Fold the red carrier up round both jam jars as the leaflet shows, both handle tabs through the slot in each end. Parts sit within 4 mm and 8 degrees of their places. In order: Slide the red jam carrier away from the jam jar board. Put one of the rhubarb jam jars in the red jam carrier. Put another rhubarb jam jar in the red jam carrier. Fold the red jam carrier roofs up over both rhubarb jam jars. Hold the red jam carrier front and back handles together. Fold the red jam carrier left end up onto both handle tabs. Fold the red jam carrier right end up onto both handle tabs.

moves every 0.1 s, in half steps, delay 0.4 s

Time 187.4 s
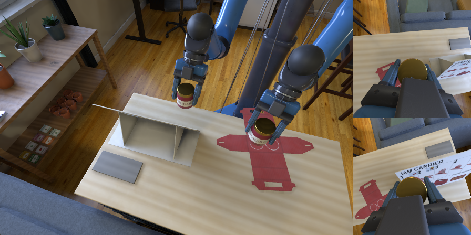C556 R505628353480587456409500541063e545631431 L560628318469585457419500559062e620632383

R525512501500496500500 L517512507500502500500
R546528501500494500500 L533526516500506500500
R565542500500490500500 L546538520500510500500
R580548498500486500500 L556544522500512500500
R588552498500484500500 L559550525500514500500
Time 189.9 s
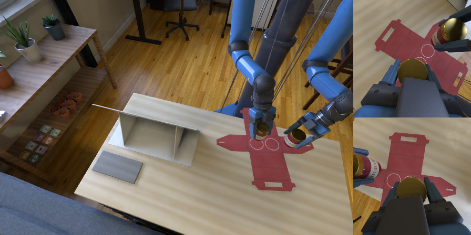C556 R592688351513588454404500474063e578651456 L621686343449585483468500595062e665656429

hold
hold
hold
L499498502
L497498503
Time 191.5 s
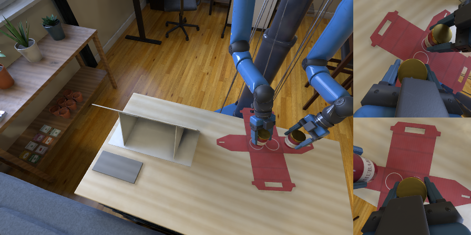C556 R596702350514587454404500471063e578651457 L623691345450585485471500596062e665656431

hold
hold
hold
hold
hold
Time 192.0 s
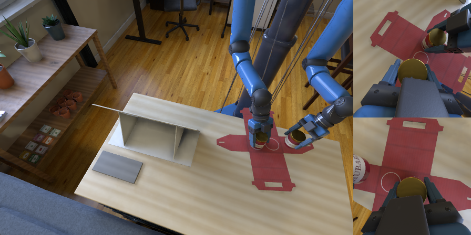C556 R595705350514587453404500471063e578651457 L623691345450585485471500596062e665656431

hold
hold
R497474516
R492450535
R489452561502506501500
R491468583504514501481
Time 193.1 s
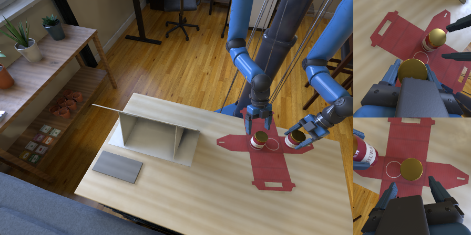C556 R593696368510588454402500480086e577655473 L623691345450585485471500596062e665656431

R495516596504520501500 L450502523
R497520570504514501500 L457504521
R497524541502508501500 L468506516
R499516518 L485504508
R500506506
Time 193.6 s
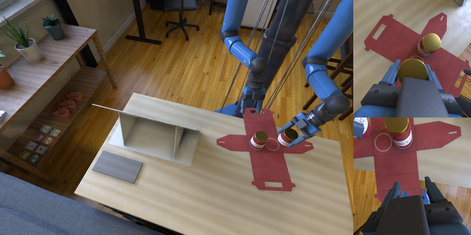C556 R591700396499590457400500503067e572655498 L614692349449585484471501596062e667656434

hold
L500498500
L500500500
R500500500 L500514500
L500530500
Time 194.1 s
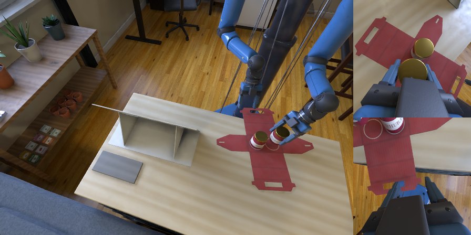C556 R591703402497591458400500506067e570654503 L610693351449585484471500596062e668656434

L501538502
L502538501
L502532501
L501522502
L501512502
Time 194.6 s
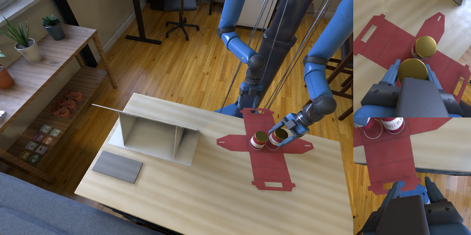C556 R591703402497591458400500506067e570654503 L610698351449585484471501596062e668656435

L500506500500500500524
hold
hold
hold
hold
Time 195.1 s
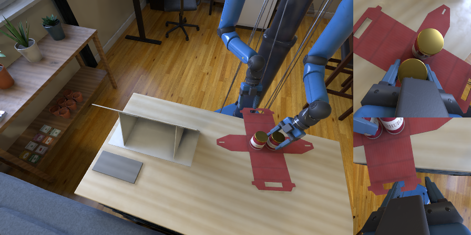C556 R591703402497591458400500506067e570654503 L610704351449585484471501596062e668656435

hold
hold
hold
L513472506
L523444507502498499500
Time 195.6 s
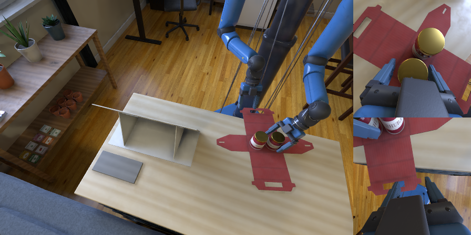C556 R591703401497591458400500506067e570655503 L610705351449585484471500596086e668656435

L505430497512488495500
L478428483521478492500
L460438466529470487500
L455454447534462485500
L464474431535458481500
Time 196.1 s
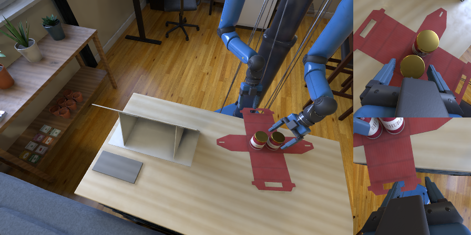C556 R591703402497591458400500506067e570654503 L612695351451586485467497594086e667656435

L479492423533456478481
L496506420532452476500
L509514419530450475500
L520522423526450474500
L527530427522452473500
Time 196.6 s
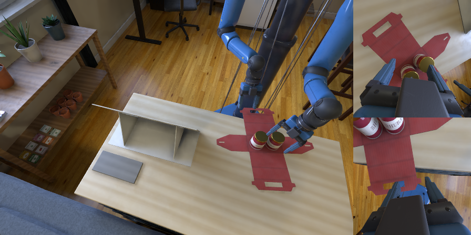C556 R591703401497591458400500506067e570654503 L603685336468595498434480573086e655653406

L532538432518456474500
L535540437515460475500
L536540448510466478500
L534538456507474481500
L525536472505482489500
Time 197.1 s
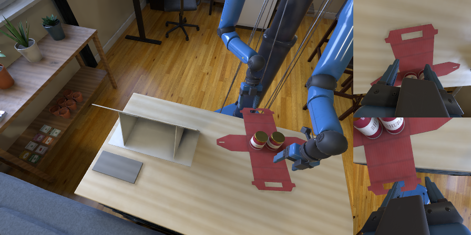C556 R591703402497591458400500506067e570654503 L609692315490599513406487530067e646642381

L517532486502488492500
L508520494
hold
L500500500
hold
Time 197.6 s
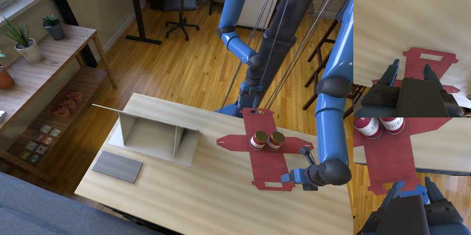C556 R591703401497591458400500506067e570654503 L616703305501598520400500507067e643632368

hold
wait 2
L499500498
hold
L500498500
hold
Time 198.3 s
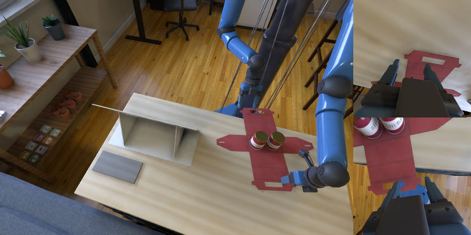C556 R591703402497591458400500506067e570654503 L617704305501598519400500507067e643631367

hold
R500514494500502500500 L501516504
R501530490 L500530506
R499530487 L500532506
R499524489 L501524504
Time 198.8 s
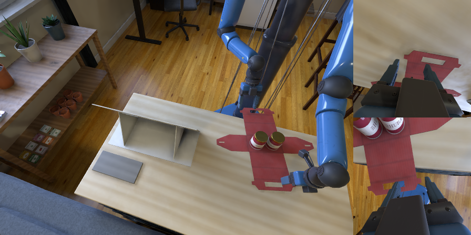C556 R591703402497591458400500506067e570654503 L616704305501598519400500507067e643631367

R500516494 L501516502
R501508496 L499508502
hold
hold
R499500502501500498484 L500500500500500500484
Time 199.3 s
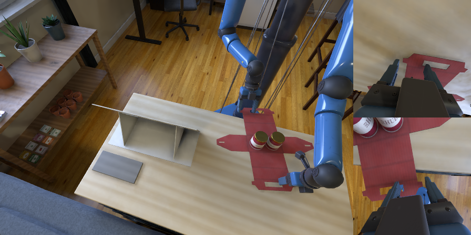C556 R591710399497591458400500507067e571655501 L617710306502598519400500507067e643631367

hold
L500502500
hold
hold
hold
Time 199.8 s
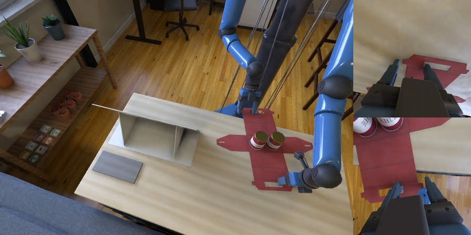C556 R591711399497591458400500507067e571655500 L617711306501598519400500507067e642631367

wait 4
R499500498
hold
hold
R501486498 L501486502
R499468498 L501468504
R500452494 L502452509
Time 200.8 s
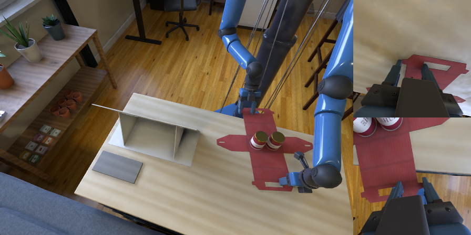C556 R591711399498591458400501507054e572655500 L617711306501598519400500507054e642631367

R499442487 L501440513498500501500
R499440481502500501500 L501440519487500501500
R498442477506500500500 L502444523477500502500
R499442468506500500500 L501446532470500502500
R499442460508500500500 L503446540468500503500
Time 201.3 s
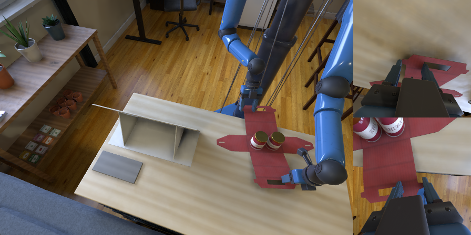C556 R591701397498591459400500507054e572655499 L617701307501598518400500506054e644635372

R497444453508500500500 L504450545468500503500
R496454455507500498500 L502460542472500502500
R498468462504500499500 L502472536479500502500
R500478473504500499500 L500480527485500500500
R499488483502500499514 L499490516492500500514
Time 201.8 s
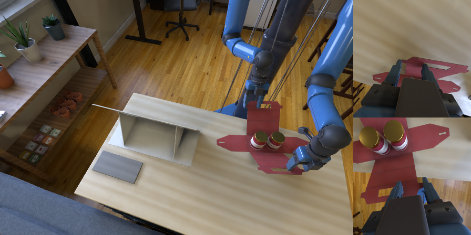C556 R590687390497594465400500507054e575656487 L617687315499600492400500506054e648647389

R500494492
L499500502
L500500500500500500500
hold
hold
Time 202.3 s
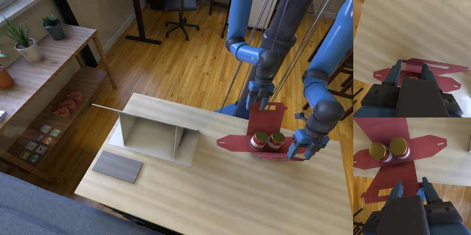C556 R590680382498595470400500507054e578655473 L618681323498597476400500506062e653653403

L500498500
hold
R499502510497508497526 L505508497503504503460
R500504527493522488500 L513526489511508512460
R502508542488534476500 L519540485519512520460
R505510549487546467500 L522546481525514528500
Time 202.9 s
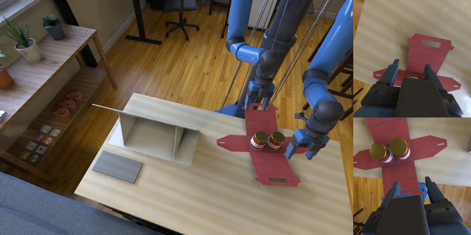C556 R590680382498595469400500507068e578655473 L618681323498597476400500506068e653653403

R506510550486552461500 L522548481526512539500
R507512548486554456500 L520544481523506544460
R508514544488554455500 L520542481520500547460
R511514543491554452500 L519540476514494552500
R515516542492552448500 L520540475508488550500
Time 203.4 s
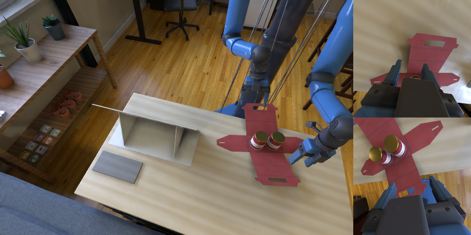C556 R590682392507592460409522535094e575656486 L622691319479598493403480514049e656652399

R520522539495550446500 L520538475506484545500
R525526520496546449500 L510536480503484534500
R530530496499542452500 L494534486500486523500
R525528478500532458500 L485526494501492513500
R513526468501522469500
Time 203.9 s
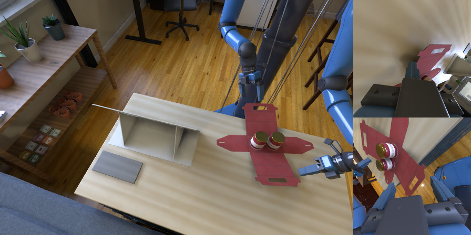C556 R593686404523580445456559568094e573652512 L627702313437578504422437505000e664649391

R503520474501514482500
R501508488500506492500
hold
hold
hold
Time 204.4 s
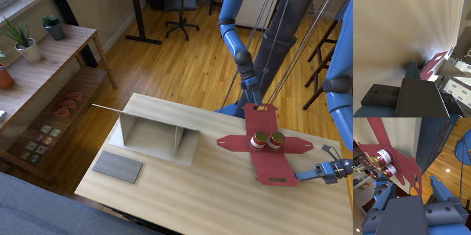C556 R599694400533569436504567574094e572651517 L626709310426567499433426498000e666648388

hold
R497502480500498500500 L475502499499498502500
R495502465500496500500 L454502499
R498494472 L465500500
R499486489 L488494499
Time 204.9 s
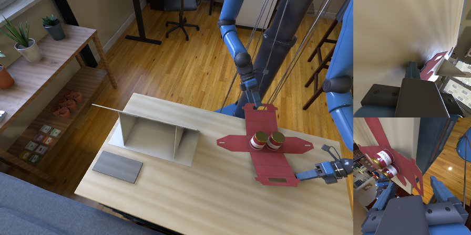C556 R599694400533569436505567574094e572651517 L626709310426567499433426499000e666648388

R500472492502500501500 L499482504
R499460487504500501500 L502470509
R499448475506500500500 L504462516500502500500
R498442464511500499500 L502458521
R497440451513500499500 L502458530500502500500
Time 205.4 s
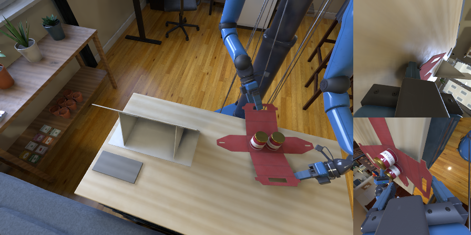C556 R599692394534569437504566575094e574653511 L620707310425567498433425498000e664648389

R496440441515500500500 L502458536
R495446432517500499500 L502460544500504500500
R494450426515500498500 L502464551
R496458420515500500500 L500470556
R496468420515500500500 L500476556501502502500
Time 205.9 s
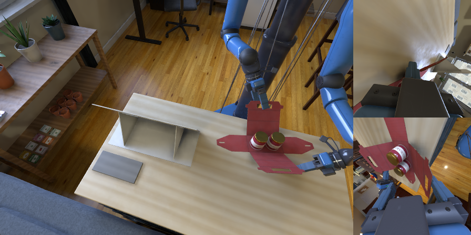C556 R598676383534575444504559581094e575656492 L621696317426567498433426499000e664652398

R496480422513500499500 L497480553501504502500
R494490427513500499500 L494482550
R495504444519500499500 L490484543500502500500
R496518463528500498500 L488486534500502500500
R499530481534500497500 L493492519
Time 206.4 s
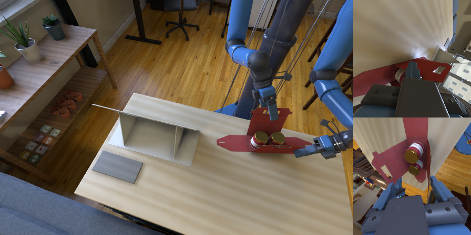C556 R597667361535582455505546588094e576652460 L621688332425567500433425501000e664655411

R500538494538500498500
R501536498536500498500 L500500500
R500532500532500499460
R499526504523500500460
R499518504515500500460
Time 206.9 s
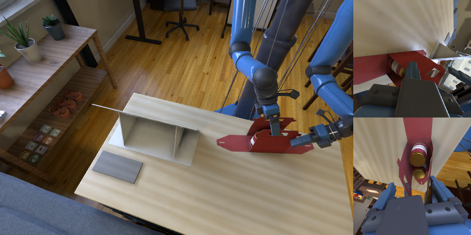C556 R596671352536590476505524597094e575645443 L619685339426567501433426502000e664656418

R499510502506502500500
hold
R501500502500500500460
R502498501500500500460
R500500500500500500490
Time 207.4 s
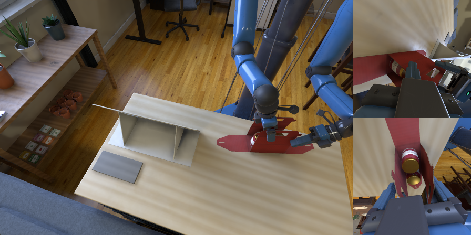C556 R596678353537593498506500600079e575638433 L619685339425567501433425502000e664656418

R500500500500500500490
R500500500500500500490
R500498500500500500490
R500498500500500500490
R500500500500500500490
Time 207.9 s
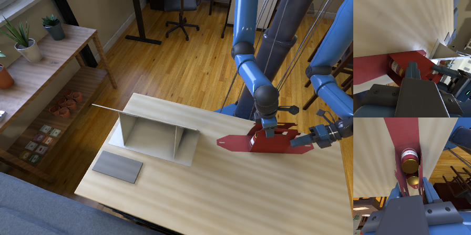C556 R596679353537593498506500600043e575639433 L619685339425567501433425502000e664656418

R500500500500500500490
R499500502500500500490
R499500502500500500490
R499500502500500500490
R500498500500500500491
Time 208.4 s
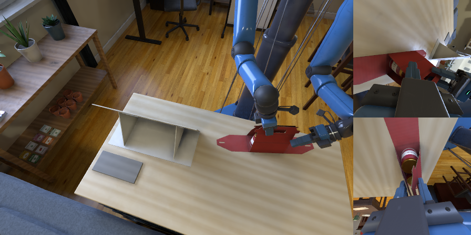C556 R596678353537593498506500600032e575638432 L619685339425567501433425502000e664656418

R500498500500500500492
R500496500500500500495
hold
hold
R502494501
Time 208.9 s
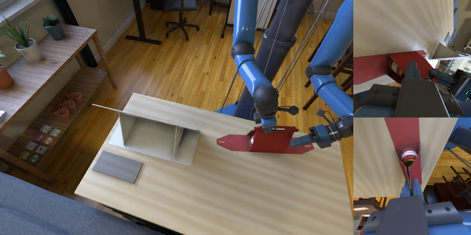C556 R596679353537593498506500600009e575639433 L619685339425567501433425502000e664656417

R501492502
R499492502
hold
hold
R500500500 L524498488490508497540
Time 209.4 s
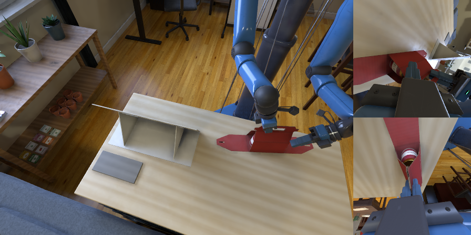C556 R596679353537593498506500600007e575638433 L619685339425567501433425501000e664656417

R500504500 L546498476479520492540
R502508501 L550498464467534486540
R502514501 L541500460455546483540
R501518502 L538512484452554480540
R501520502 L539526515452558480540
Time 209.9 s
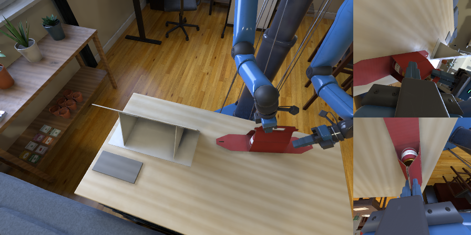C556 R596679353537593498506500600007e575638432 L622685337427568501432427508000e664656416

R501524502 L537532531452560480540
R501524504 L533532537456562479540
R501522502 L531532538460564478535
L530532540462566479500
L527532543468564480500
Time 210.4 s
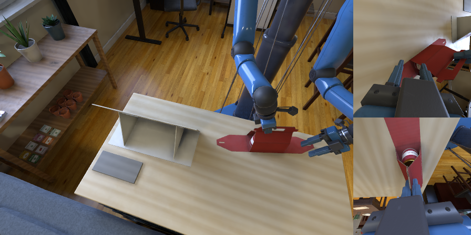C556 R596680352538593497506501600006e575638433 L635690335441581501444458571059e665655413

L525532543473558484500
L517534534481544488500
L507532525488528490500
L502520513493514494500
hold
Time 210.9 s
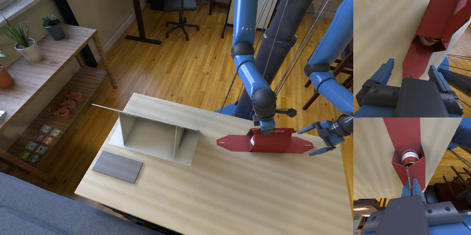C556 R596682352538593497506500600006e575639433 L643699347459591502493494600094e664656424

hold
hold
hold
R501508502 L492516498
R501508504 L486532498501500502500
L486532498
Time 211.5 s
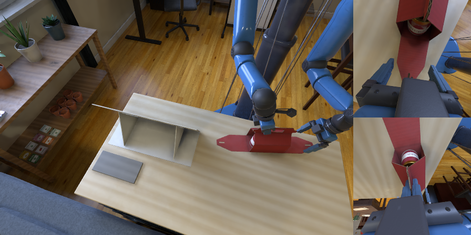C556 R596682352538593497506500600006e575639433 L644703350463593502506500600094e664656429

R501508504 L490524499
L494516500
L498508499
R501508502 L498504499
L500502500500500500491
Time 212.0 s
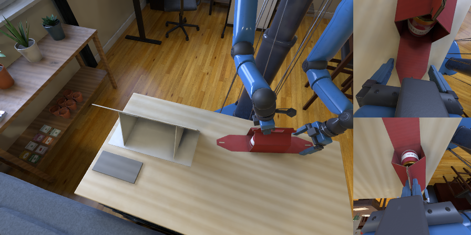C556 R596682353538593497506500600006e575639433 L641709350462593503506499600094e664656428

hold
L501502498500500500500
hold
hold
hold
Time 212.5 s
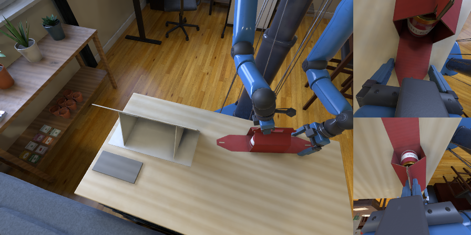C556 R596683353538593497506500600006e575639434 L640710350462593502506500600094e664656428

hold
L498502499500500500495
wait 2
L498492499
L498480499
L494466500
L487456501
L479450500
